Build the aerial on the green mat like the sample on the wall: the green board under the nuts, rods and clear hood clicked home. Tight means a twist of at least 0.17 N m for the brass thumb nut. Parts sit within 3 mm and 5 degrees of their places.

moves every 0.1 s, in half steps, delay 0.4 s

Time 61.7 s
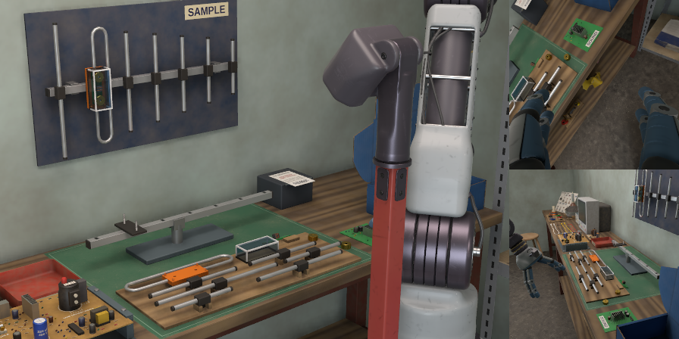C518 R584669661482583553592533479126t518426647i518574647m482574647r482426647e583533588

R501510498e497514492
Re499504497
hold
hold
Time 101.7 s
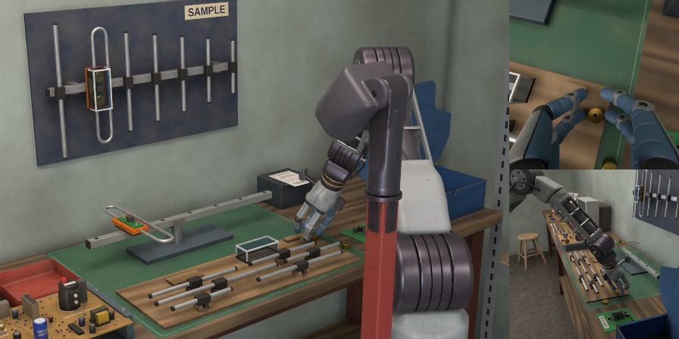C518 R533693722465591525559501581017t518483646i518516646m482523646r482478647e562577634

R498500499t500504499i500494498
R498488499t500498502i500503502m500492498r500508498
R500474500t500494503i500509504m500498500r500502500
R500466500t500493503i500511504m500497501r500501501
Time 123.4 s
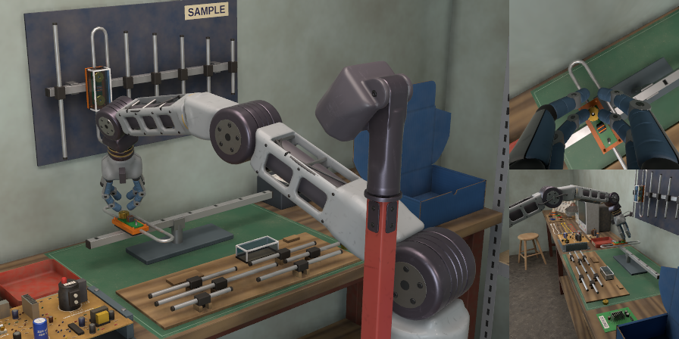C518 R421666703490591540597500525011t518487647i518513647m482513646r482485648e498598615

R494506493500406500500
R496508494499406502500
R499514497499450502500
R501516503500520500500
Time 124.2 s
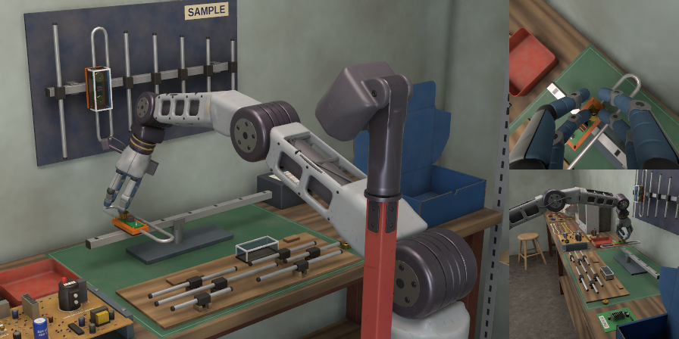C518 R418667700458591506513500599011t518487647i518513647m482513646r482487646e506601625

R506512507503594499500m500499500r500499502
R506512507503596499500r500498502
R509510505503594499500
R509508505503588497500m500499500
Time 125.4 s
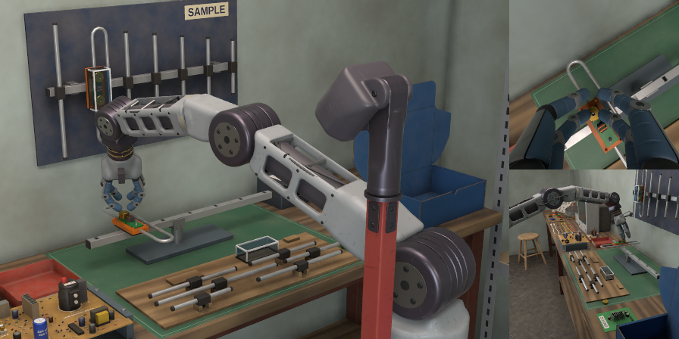C518 R421666703491591541598500521011t518487647i518513647m482513647r482486648e497599615

R494502493499406502500
R496508494499406502500
R498512495499432502500
R500516500500498500500
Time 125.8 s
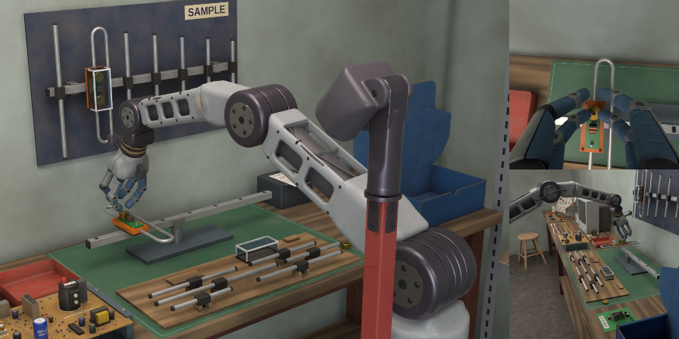C518 R419665701467591525559500580011t518487647i518513647m482513647r482487647e505594620

R500514504500560500500
R502514505501588498500r500500501
R503512508501594498500
R503512508503596499500
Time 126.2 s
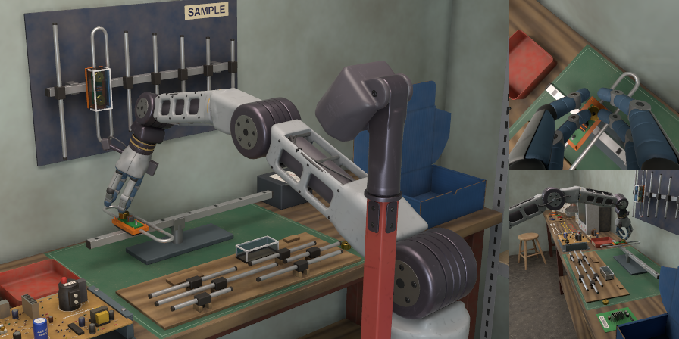C518 R418667700458591505511500599011t518487647i518513647m482513647r482487646e506601625

R506512507503596499500r500498503
R506510507503596499500
R508510507503594499500r500497503
R509510505503590499500
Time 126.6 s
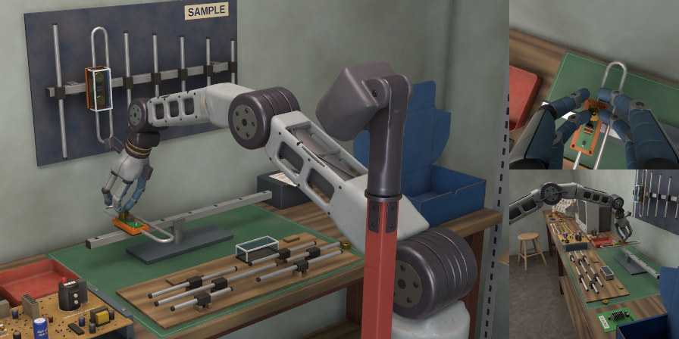C518 R419667701466591524557501582011t518487647i518513647m482513647r482488645e504594619

R507506505503574499500
R503496503503516499500r500496503
R497488501503454499500
R496488499503416499500
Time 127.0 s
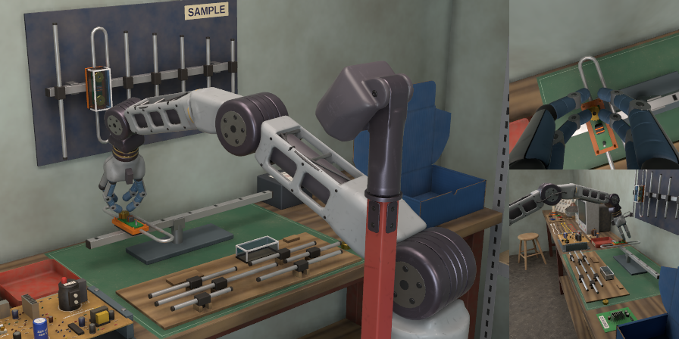C518 R421667703490591540597501523011t518487647i518513647m482513647r482488646e496601616

R493498497502408501500r500500499
R493500497501406503500r500502498
R493500497499406502500
R493498495500406500500
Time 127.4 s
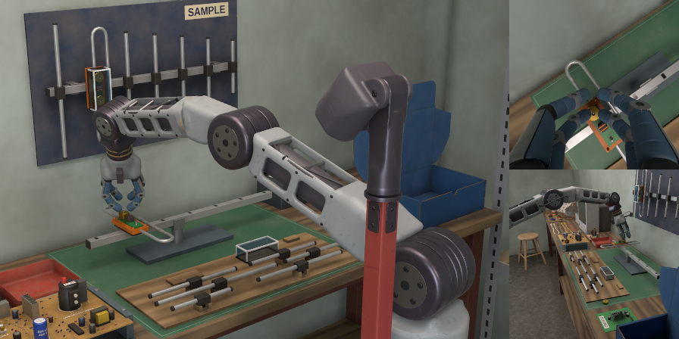C518 R421666703493591541599500516011t518487647i518513647m482513647r482486648e496601616

R496502494500406500500
R497504492499406502500
R498512495499418502500
R498514499499478502500
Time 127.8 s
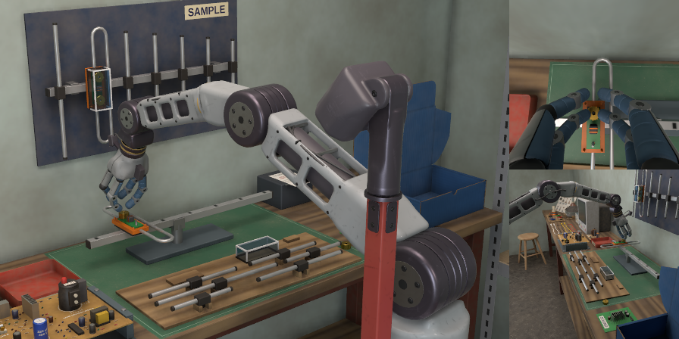C518 R419665702467591526563500578011t518487647i518513647m482513647r482487647e505594619

R499514504500544500500
R502514505501584498500
R503512508501594498500
R505512508503594499500
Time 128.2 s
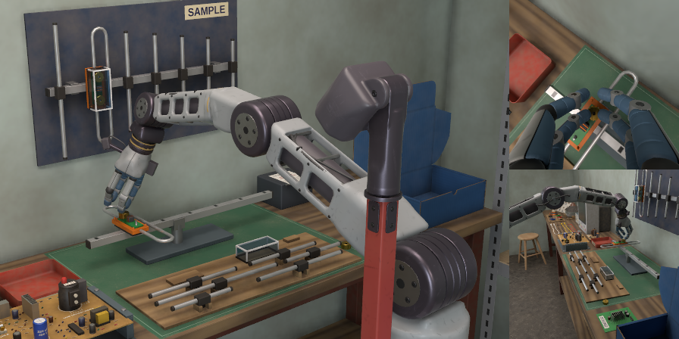C518 R418667700458591504510500599011t518487647i518513647m482513647r482487647e506602625

R503512508503594499500
R506512507503596499500r500499502
R508510507503596499500
R509508505503592499500
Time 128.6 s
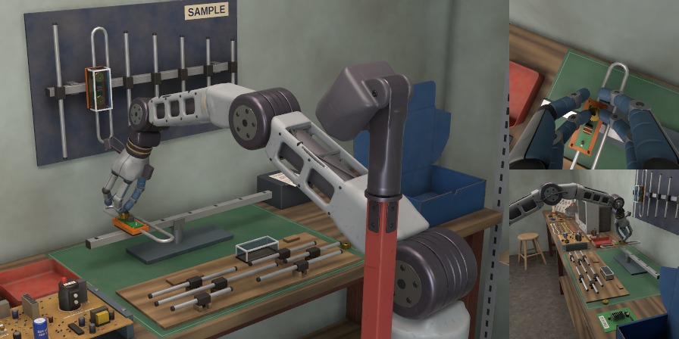C518 R418667701465591522554501584011t518487647i518513647m482513647r482488645e505595620

R509508505503586499500r500498503
R506508502503562499500
R505508504r500497502
R503508503503508497500
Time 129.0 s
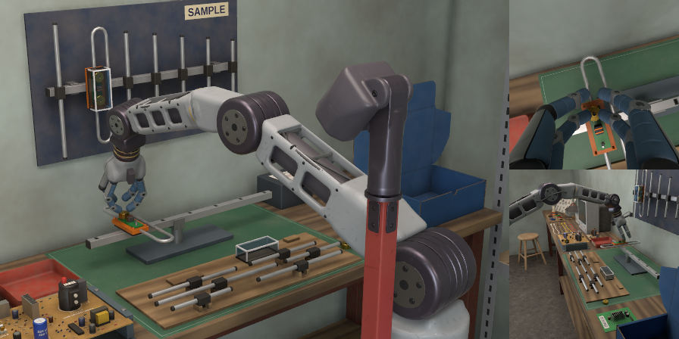C518 R420667703488591539596501528011t518487647i518513647m482513647r482488646e497600616

hold
hold
R499498502501466498500r500497502
R495488502500428500500
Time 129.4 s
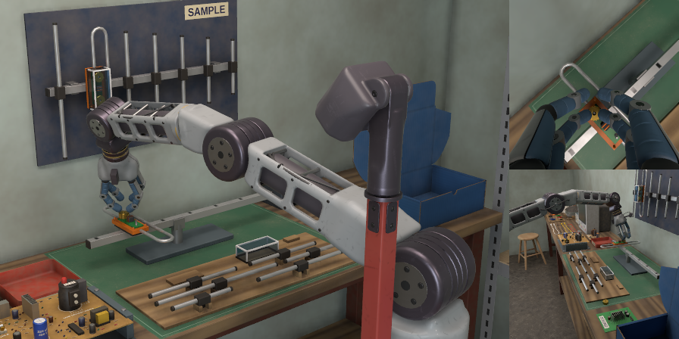C518 R422667703502591541600501494011t518487647i518513647m482513647r482488647e493609616

R494488498502408501500r500496502
R493496497502406501500r500500499
R493500495500406500500r500502499
R494500498499406502500r500502499
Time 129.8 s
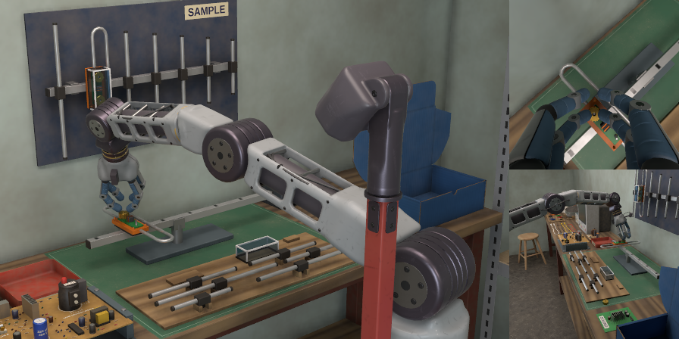C518 R421667703500591541600500501011t518487647i518513647m482513647r482488646e494607616

R493500495499406502500r500501499
R496502494499406502500
R496508494500406500500
R498510495499418502500
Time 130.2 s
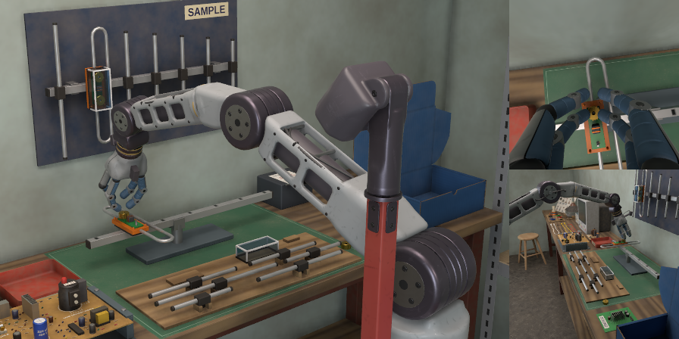C518 R419666702473591531575500566011t518487647i518513647m482513647r482486647e504593618

R498516499500478500500
R500514504500544500500
R502514505501584498500
R503512508500594500500
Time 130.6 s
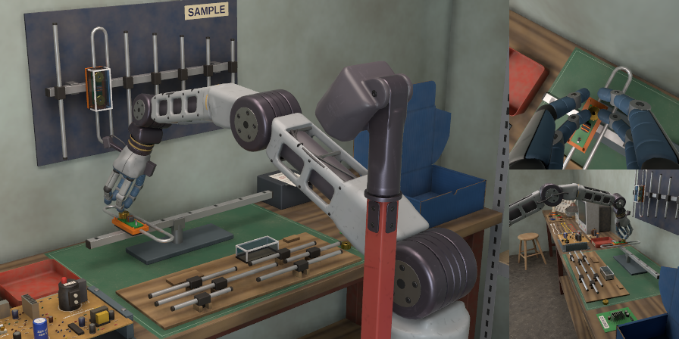C518 R418666700460591512528500596011t518487647i518513647m482513647r482487646e506598623

R503512508502596501500r500499502
R506512507503596499500
R506512507503594499500r500499503
R508510507503594499500r500498503
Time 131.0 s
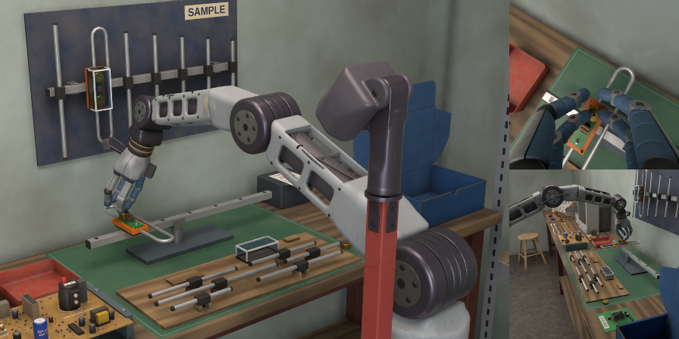C518 R418667701463591519547500588011t518487647i518513647m482513647r482488645e505595620

R509510505503592499500
R509508505503586497500r500497503
R503500503503536497500
R499490502503470499500
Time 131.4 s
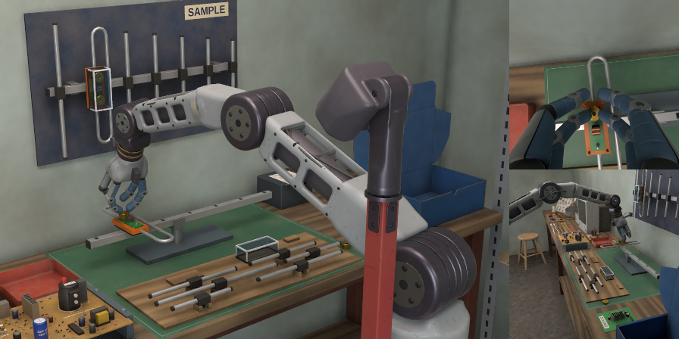C518 R420667702481591537590501543011t518487647i518513647m482513647r482488646e499597616

R496488500502424501500r500496502
R493492497502408501500
R493500497502406501500r500501499
R495500496500406500500r500501498
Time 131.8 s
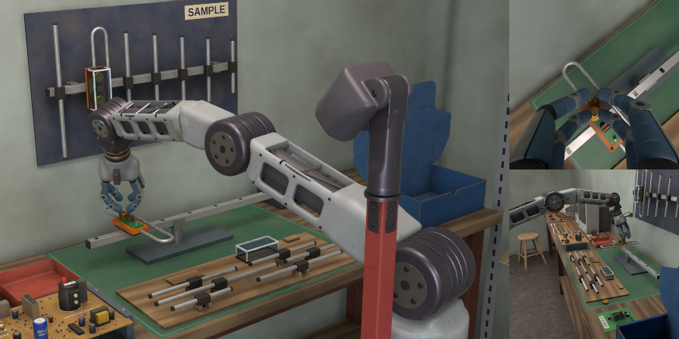C518 R421667703499591541600500502011t518487647i518513647m482514647r482489646e494606616

R495500496500406500500
R494500493499406502500
R494504493499406502500
R496510494499408502500
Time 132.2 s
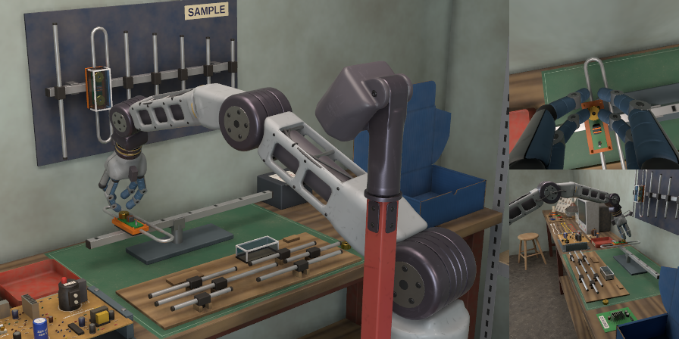C518 R420666702476591535583500556011t518487647i518513647m482513647r482486648e502593616

R499516497500456500500
R501514503500526500500
R502514505501576498500
R502512507500594500500r500500501
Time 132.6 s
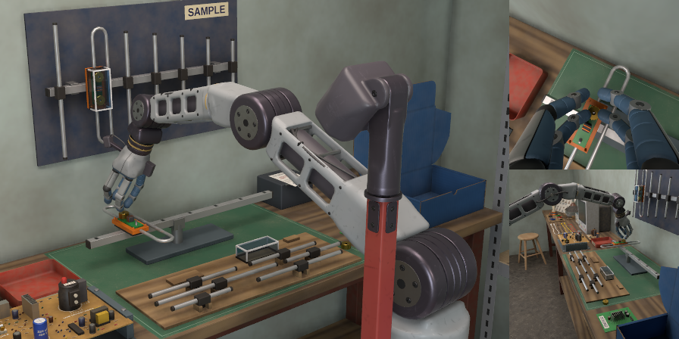C518 R418666701460591514532500595011t518487647i518513647m482513647r482487646e506597622

R503512508501596498500
R505512508503596499500
R506510507503594499500r500499503
R508510507503594499500
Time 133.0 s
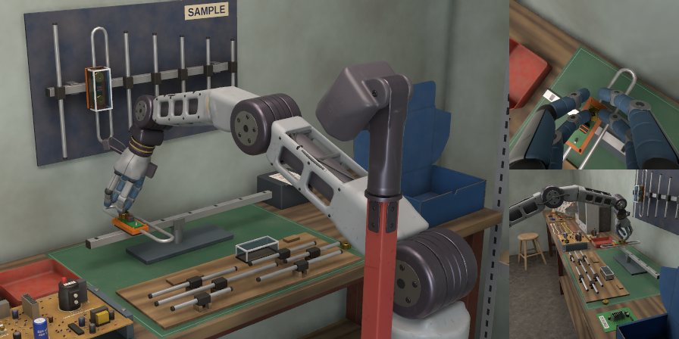C518 R418667701462591517542500591011t518487647i518513647m482513647r482487645e505595621

R509510505503592499500
R509508505503588497500
R505502504503554497500r500498502
R499492502503490499500
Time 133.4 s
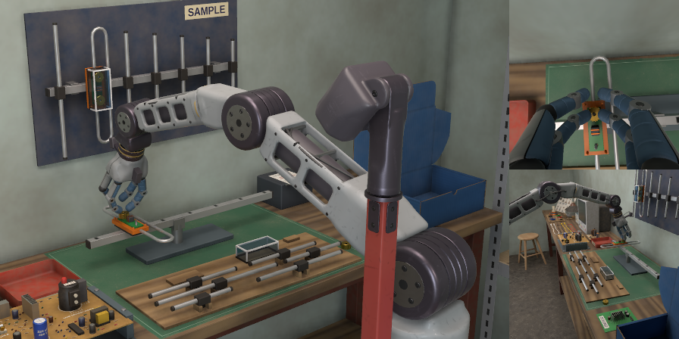C518 R420667702480591536588501547011t518487647i518513647m482513647r482488646e499596616

R497486501502436501500r500497502
R494490498502412501500r500497501
R493500497502406501500r500500499
R493502495502406501500
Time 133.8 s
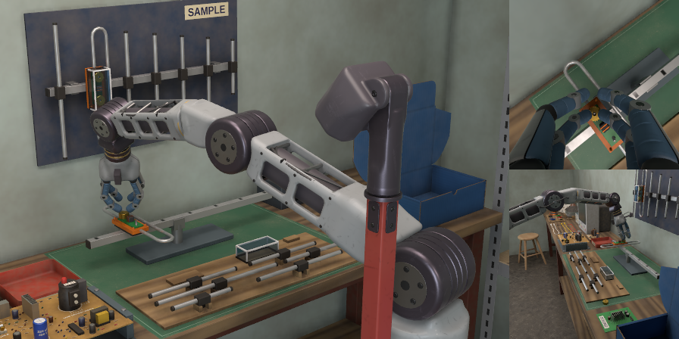C518 R421667703499591541600500503011t518487647i518513647m482513647r482488647e495604616

R495498496500406500500
R493500495500406500500
R495504496499406502500
R496508494499406502500
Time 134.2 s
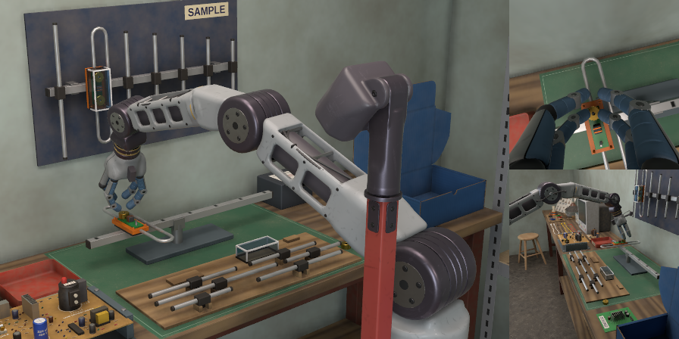C518 R420666702478591536585500552011t518487647i518513647m482513647r482486648e501594616

R498514495499438502500
R500516500500506500500
R502514505500564500500
R502514507501590498500
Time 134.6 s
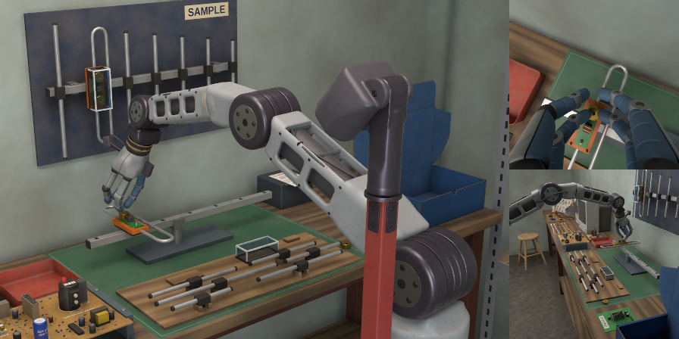C518 R418666701460591513529500596011t518487647i518513647m482513647r482487647e506600624

R503512508501594498500
R503512508501594498500
R506512507502596501500r500498502
R506510507503596499500
